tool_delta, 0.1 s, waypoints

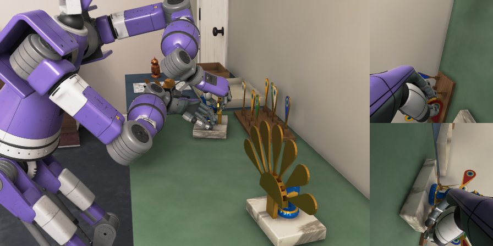R 74 502 1267, 75 54 -37, 46 -2 89, 5, tips 15 37 124, 22 57 126, 4 56 125, -12 57 122. L 101 405 1204, 15 77 62, -98 4 18, 0, tips 17 -40 124, 25 -53 125, 8 -53 125, -10 -43 56. Base. Camera 1371, -1 36 93, 100 2 0

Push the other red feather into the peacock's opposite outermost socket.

R491502494501500500501t500500500i500499500m500501500 L501501502500500500500t501481492i497510496m498510495r500501500 B500500500
